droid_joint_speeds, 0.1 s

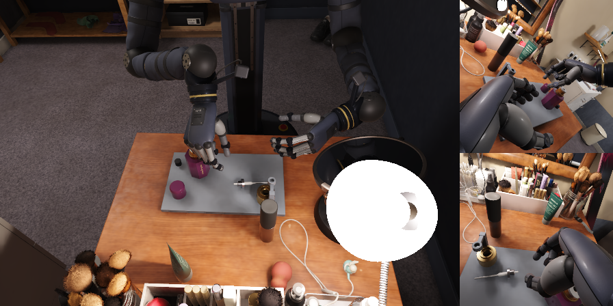R joints 22 20 -33 112 4 -85 71, 553 -116 109, 17 32 -93, 89 -45 1, 14, tips 15 26 124, 15 68 125, 6 43 74, -10 40 66, -22 39 60. L joints 12 13 -11 86 91 -68 3, 481 30 110, -39 -89 -22, -92 40 0, 68, tips 15 -6 125, 21 -88 125, 4 -88 125, -12 -89 122, -27 -89 109. Torso joints 700. Camera 991 -106 674, -63 1 -78, 8 100 -5

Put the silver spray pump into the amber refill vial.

[0.21, 0.06, -0.17, -0.29, 0.35, 0.24, -0.58, 0.85, 0.000, 0.000, 0.000, 0.000, 0.000, 0.000, 0.000, 0.000, 0.000, 0.000, 0.000, 0.000, 0.000, 0.000, 0.000, 0.00, 0.00, 0.00, 0.00, 0.00, 0.00, 0.00, 0.29, 0.000, 0.000, 0.000, 0.000, 0.000, 0.000, 0.000, 0.000, 0.000, 0.000, 0.000, 0.000, 0.000, 0.000, 0.000, 0.002]
